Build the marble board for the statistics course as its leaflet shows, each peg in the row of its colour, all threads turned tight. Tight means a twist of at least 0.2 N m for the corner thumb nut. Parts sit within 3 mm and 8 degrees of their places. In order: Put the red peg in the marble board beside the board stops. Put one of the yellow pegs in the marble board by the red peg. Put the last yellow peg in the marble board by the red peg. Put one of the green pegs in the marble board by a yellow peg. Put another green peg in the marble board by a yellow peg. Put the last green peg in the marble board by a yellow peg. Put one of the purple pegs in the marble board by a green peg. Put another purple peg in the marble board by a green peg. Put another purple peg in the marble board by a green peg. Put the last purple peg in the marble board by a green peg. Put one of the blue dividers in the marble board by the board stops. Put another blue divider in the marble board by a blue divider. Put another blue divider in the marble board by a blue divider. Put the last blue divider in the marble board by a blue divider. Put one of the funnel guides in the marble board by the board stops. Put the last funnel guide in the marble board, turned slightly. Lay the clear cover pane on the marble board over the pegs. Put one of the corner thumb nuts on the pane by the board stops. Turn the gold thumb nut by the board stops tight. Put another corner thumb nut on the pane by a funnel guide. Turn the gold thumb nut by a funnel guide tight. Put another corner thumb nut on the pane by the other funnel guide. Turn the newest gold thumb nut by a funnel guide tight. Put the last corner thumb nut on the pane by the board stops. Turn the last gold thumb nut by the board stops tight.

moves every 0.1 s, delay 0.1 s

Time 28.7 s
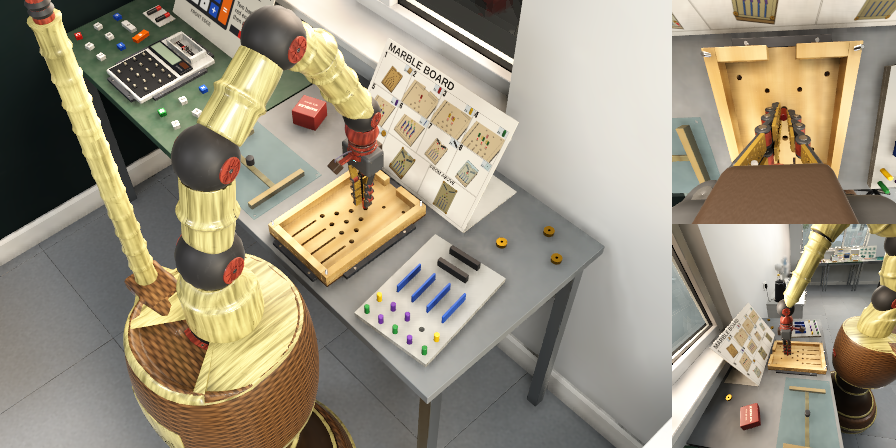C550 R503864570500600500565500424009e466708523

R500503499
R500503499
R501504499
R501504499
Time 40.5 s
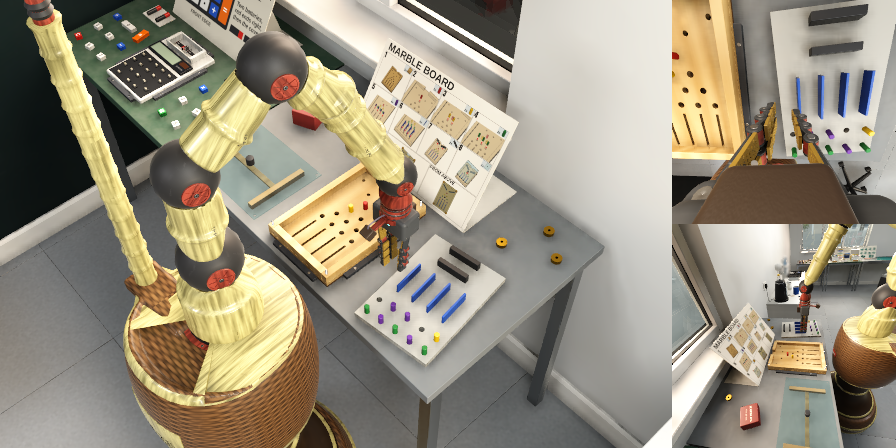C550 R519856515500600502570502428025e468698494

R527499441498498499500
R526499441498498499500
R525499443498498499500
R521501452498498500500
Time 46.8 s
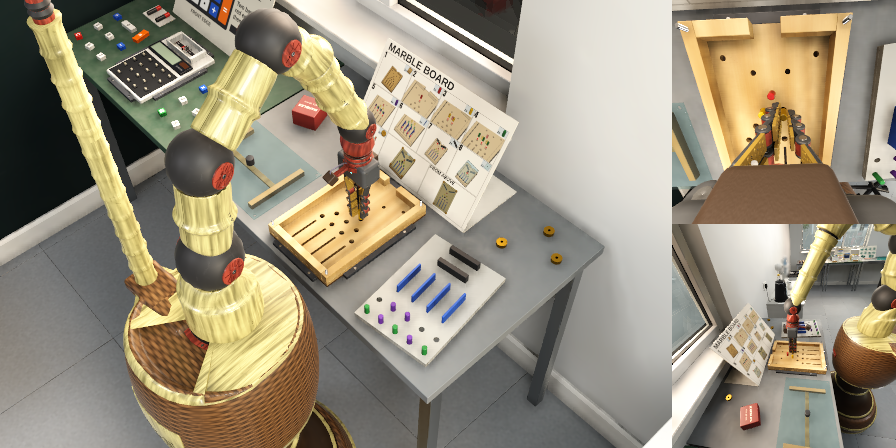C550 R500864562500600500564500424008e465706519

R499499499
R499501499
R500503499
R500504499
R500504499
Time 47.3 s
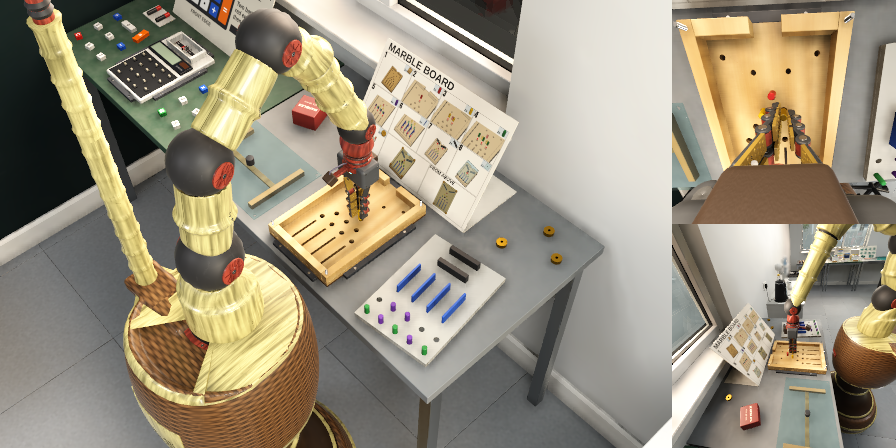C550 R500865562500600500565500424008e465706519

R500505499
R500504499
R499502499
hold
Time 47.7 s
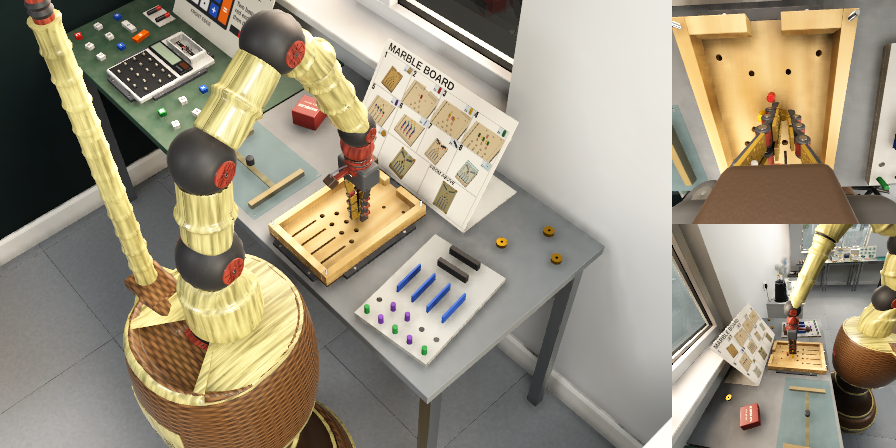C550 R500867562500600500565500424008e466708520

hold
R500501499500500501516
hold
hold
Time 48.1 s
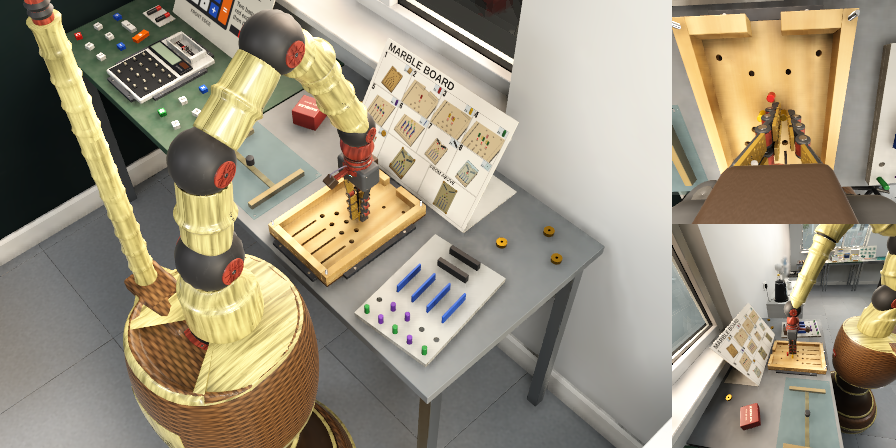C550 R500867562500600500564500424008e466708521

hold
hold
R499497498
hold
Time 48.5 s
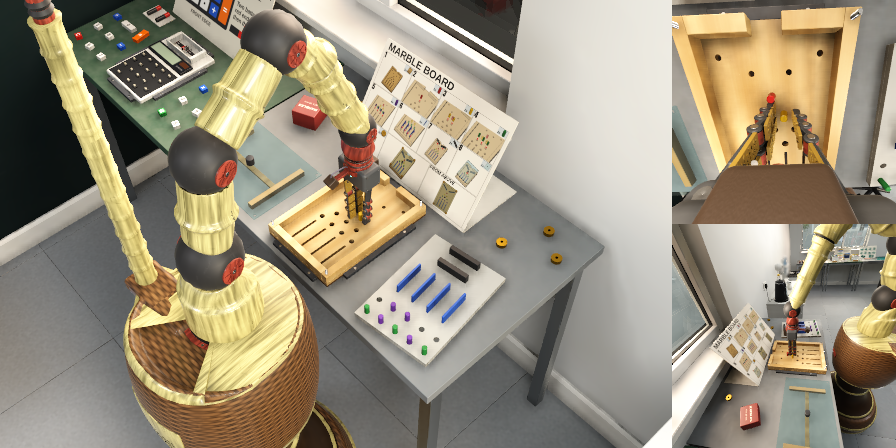C550 R500868562500600500564500424025e466708521

R500496499
R500493499
R500489498
R500482496
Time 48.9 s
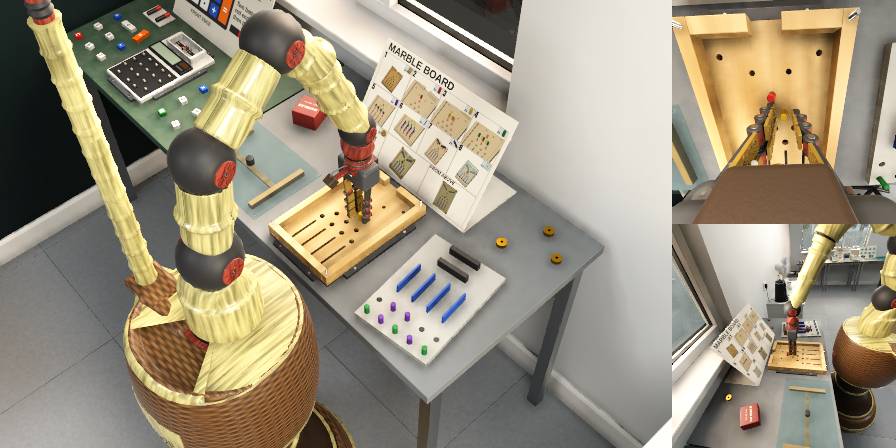C550 R500866562500600500564500424025e466707520

R500476491
R501479477500499500500
R501485462500498500500
R501492446500497500500
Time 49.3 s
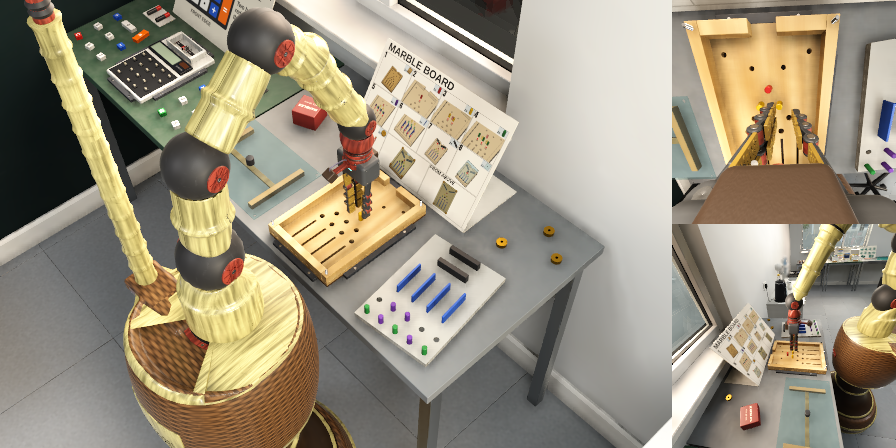C550 R500858557500600500565500424025e462702513

R501497435500497500500
R501499430499497500500
R501499430499496499500
R501500430499496499500
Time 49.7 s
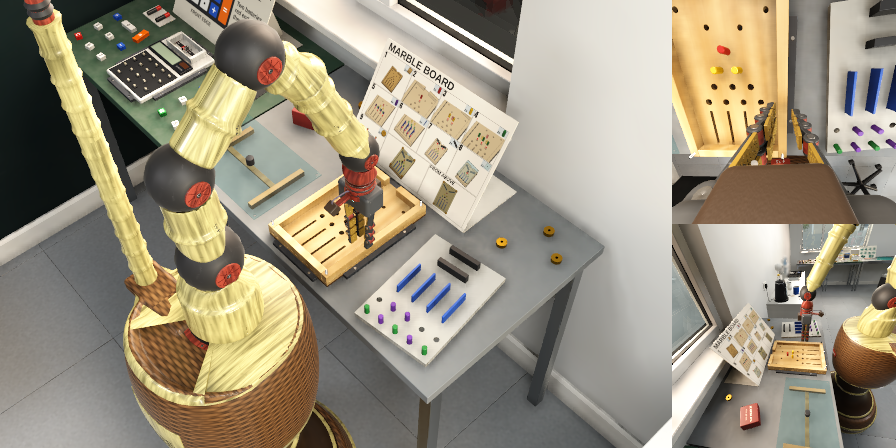C550 R501856531499600501568501427025e459697498

R501500431498497500500e499495474
R501500441498497500500e501497480
R501503455e503500486
R500508472498498499500e507504494
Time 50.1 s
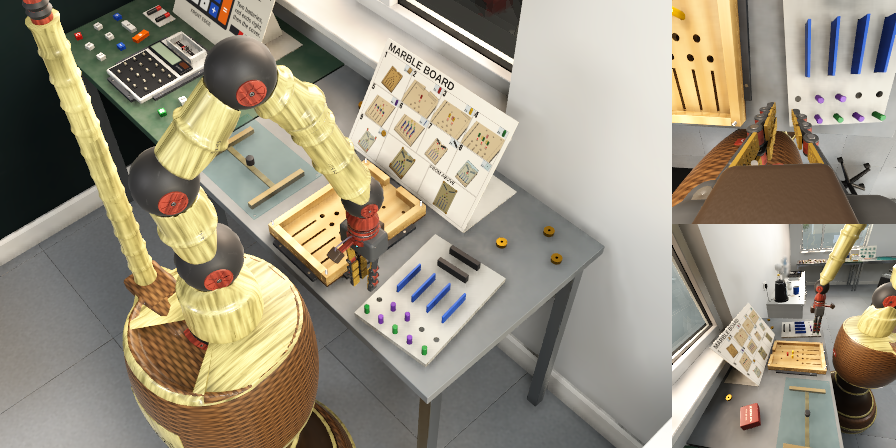C550 R501856503499600502572502431025e457694486

R500511487e512506501
R499510496e512506504
R500506499e508505504
Re504503503
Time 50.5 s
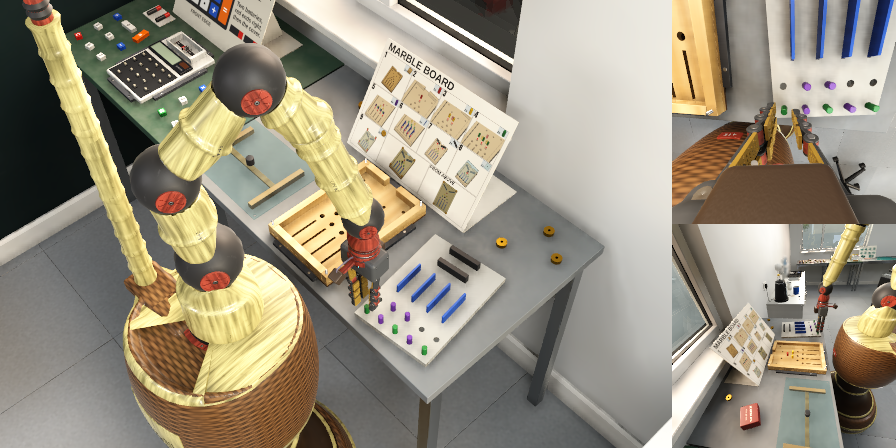C550 R501861496500600501573501432025e461696484

hold
R500499499
hold
R500500499500500500475
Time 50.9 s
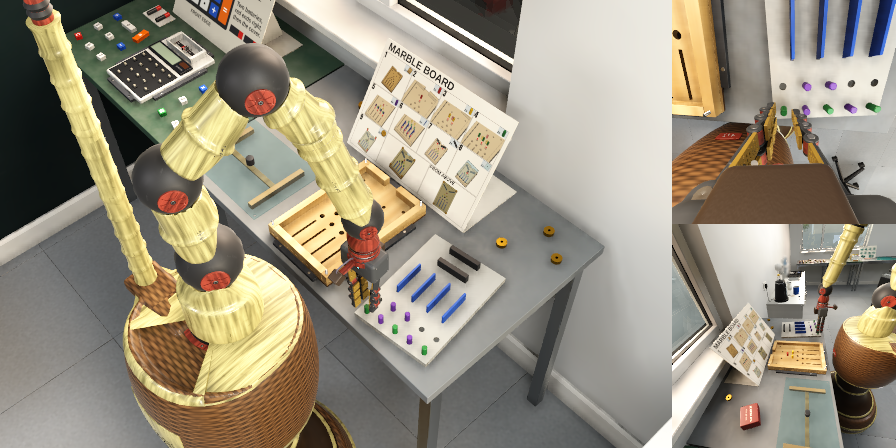C550 R501862496500600500573500432025e462696484

R499507499
R499515499
R500512499
R500504500
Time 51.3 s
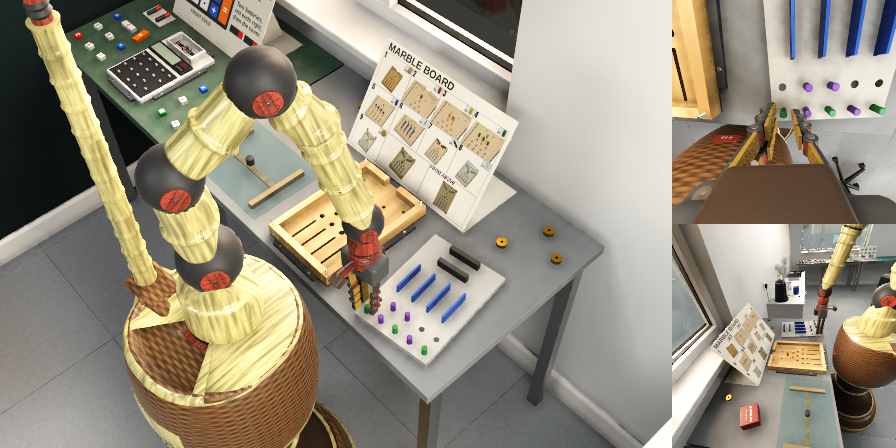C550 R501866496500600500573500432019e467700486

hold
hold
hold
hold
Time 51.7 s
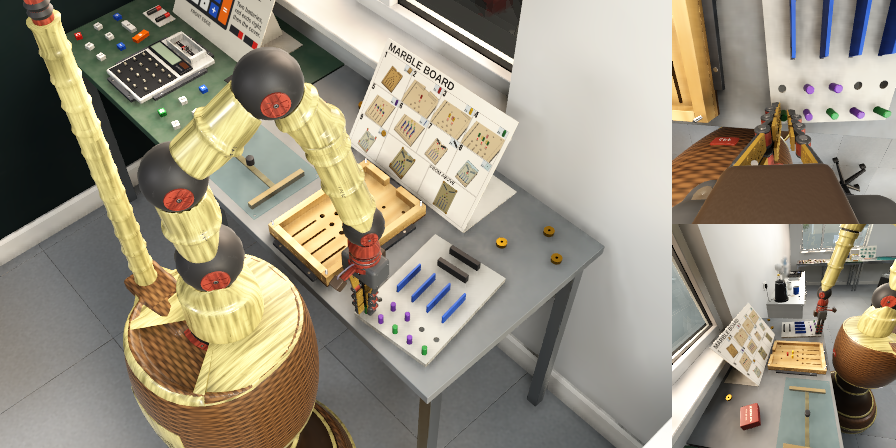C550 R501867496500600500573500432009e467699486

hold
R499498499
R499494499
R499489500
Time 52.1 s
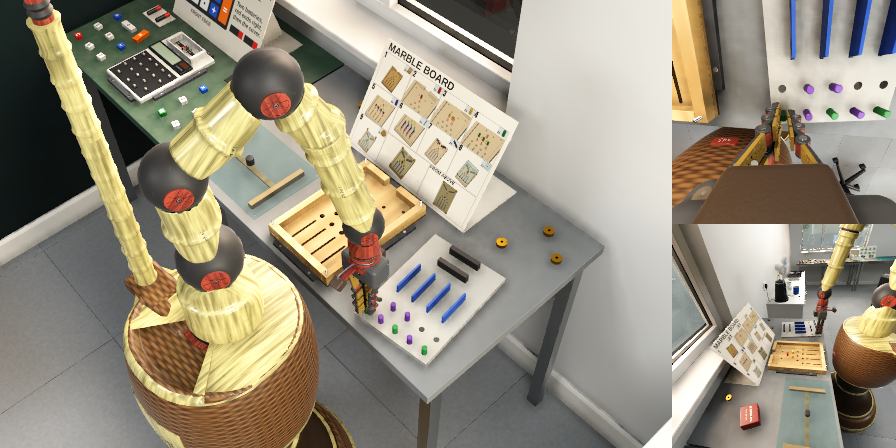C550 R501867496500600500573500432008e467699486

R498482502
R497477508500501500500
R495479521
R492485535500502501500
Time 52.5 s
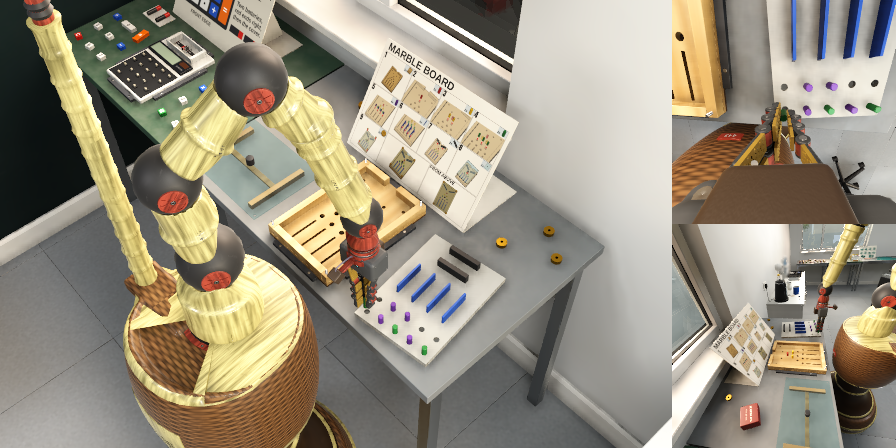C550 R501860497501600500573500432008e459695485

R490492548500502501500
R488497556501502501500
R486499559502503501500
R485499559502503501500
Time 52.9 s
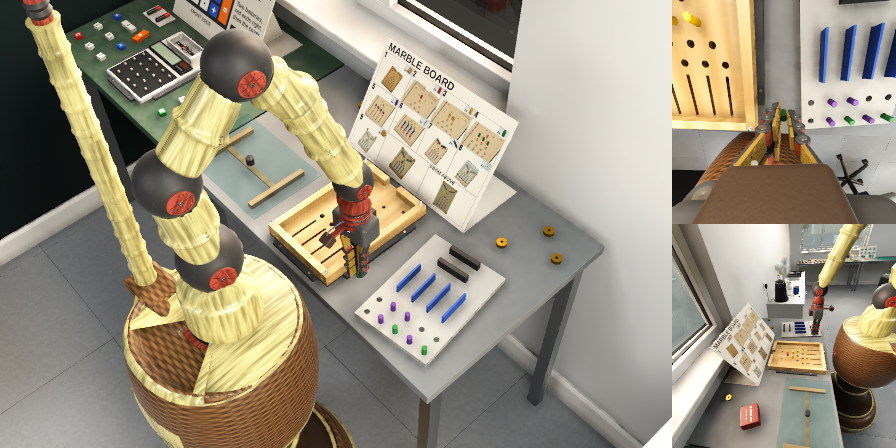C550 R497856516501600498571498429008e456694492

R486499560502503501500
R486499560502503501500
R486499559502503501500
R487500557502503501500
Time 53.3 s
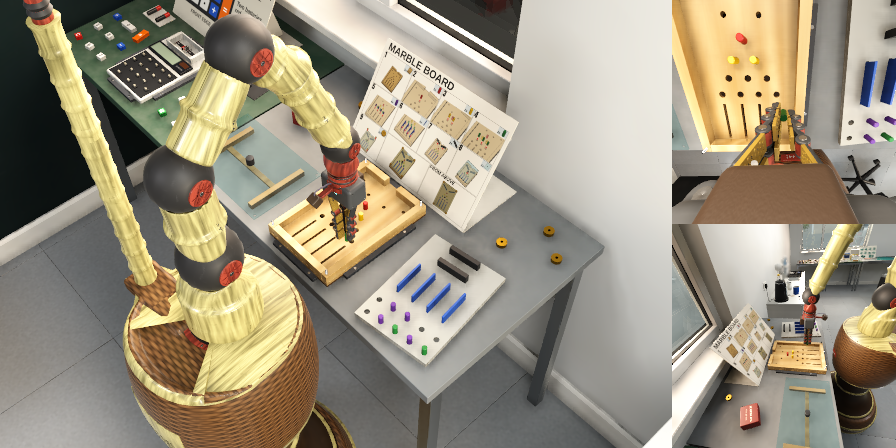C550 R491856542501600498567498426008e455697504

R488503550
R491506539502502501500
R494511524
R497515511
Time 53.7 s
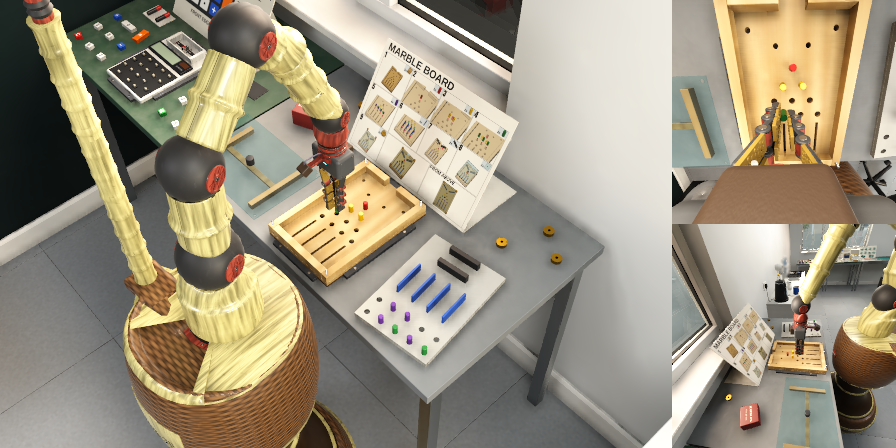C550 R486858564501600499565499424008e455701516

R499513503
R500508500
R500504499
hold
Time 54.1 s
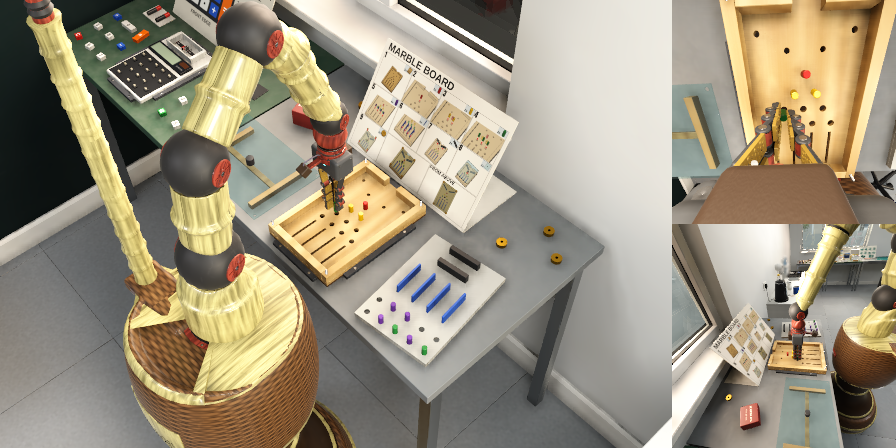C550 R486863568500600500564500424008e457704521

hold
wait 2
R500499498
R500500498
R500503499
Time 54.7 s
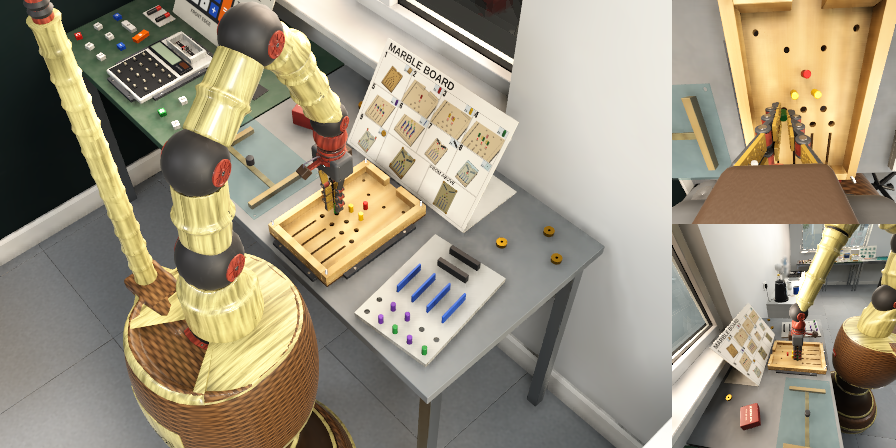C550 R485864567500600500565500424008e457704522

R500504499
R500504499
R500504499
R500505499
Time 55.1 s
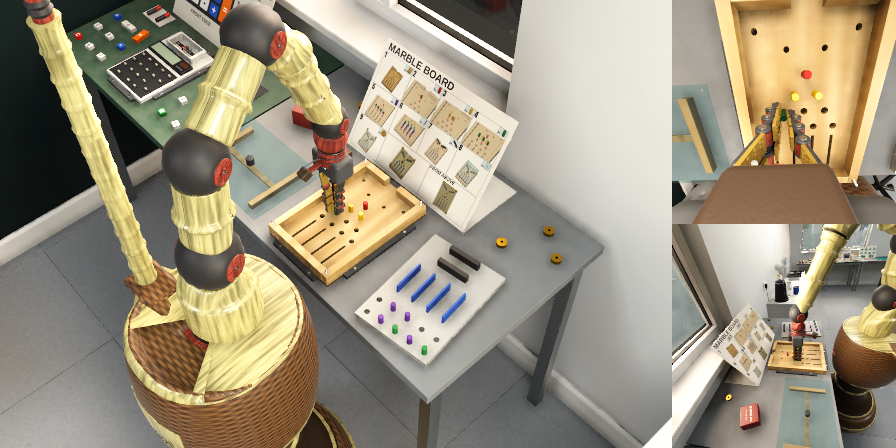C550 R486866567500600500565500424008e458706523

R500503499
hold
hold
R499500498500501500516
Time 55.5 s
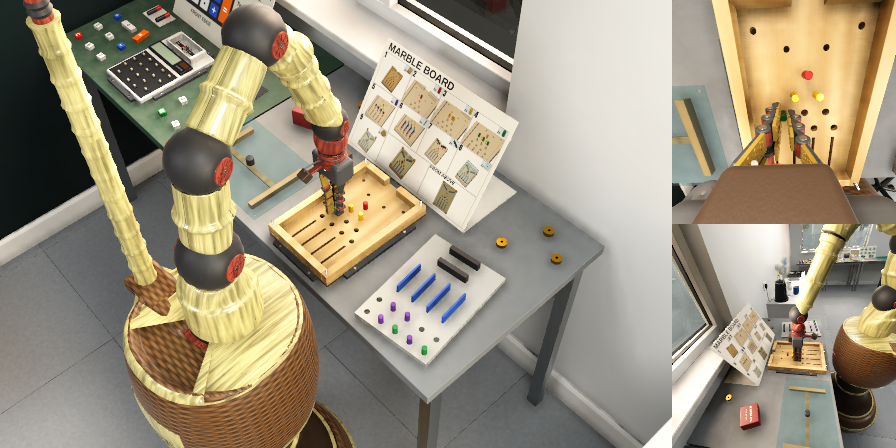C550 R486867568500600500565500424008e459706524

hold
R499499498
hold
hold
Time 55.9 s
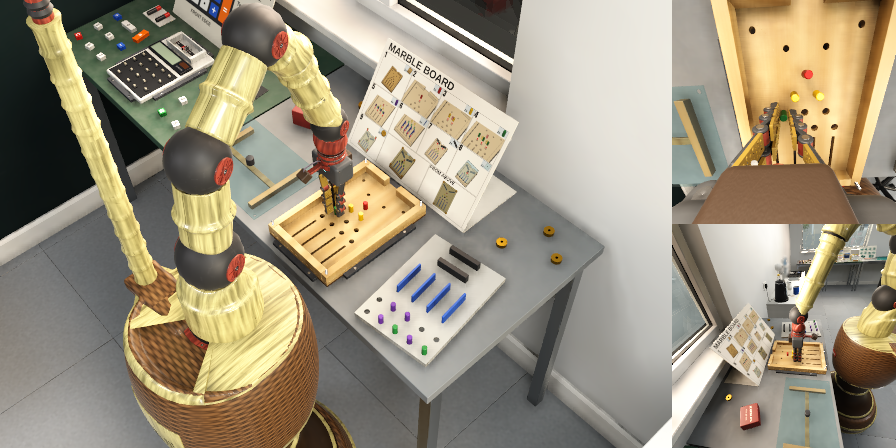C550 R485867567500600500564500423017e459707524

hold
R500497499
hold
R500494499
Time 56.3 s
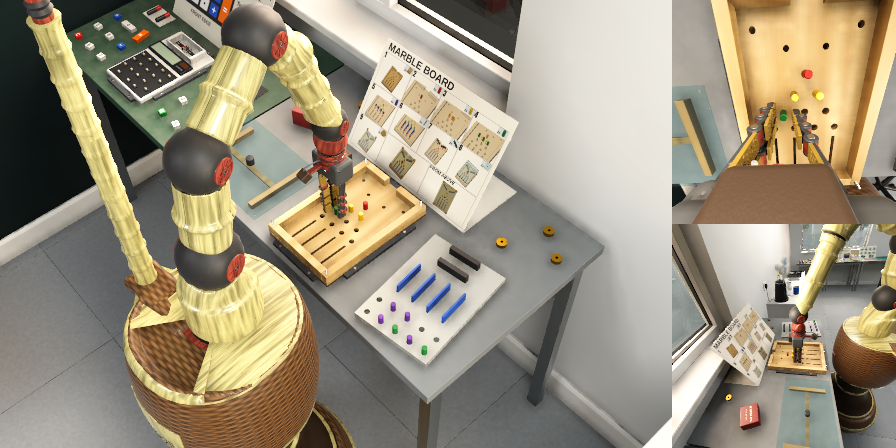C550 R485867567500600500564500423024e458706524

R500489498
R501481496
R503476493500499500500
R507479480
